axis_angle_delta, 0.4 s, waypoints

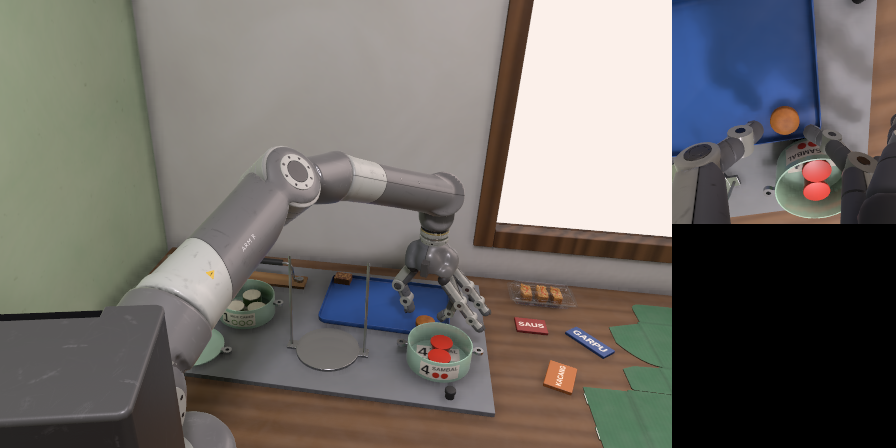R 620 -482 66, 0 0 -100, -49 -87 0, 51, tips 0 -38 176, 30 124 157, 0 36 178, -30 122 159. Base. Camera -344 -183 777, 89 -9 -45, -9 -100 1

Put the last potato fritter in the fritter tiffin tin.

position: 0.0 -0.1 -2.8; rotation: 0.38 0.63 0.68 0.1; thumb: 0.0 0.0 0.0; index: 0.0 0.0 0.0; middle: 0.0 0.0 0.0; ring: 0.0 0.2 -0.2
